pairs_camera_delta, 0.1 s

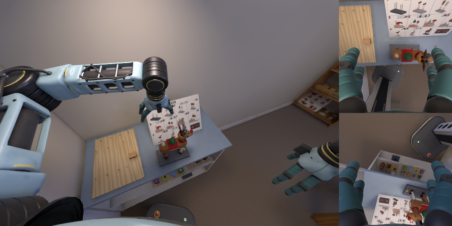R 412 204 385, 0 68 73, -80 44 -41, 112, tips 19 -66 131, 19 66 131, -19 66 131, -19 -66 131. L -57 -4 493, -9 43 90, 95 -24 21, 112, tips 19 66 131, 19 -66 131, -19 -66 131, -19 66 131. Base. Camera 799, 0 -68 -73

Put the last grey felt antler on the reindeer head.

done
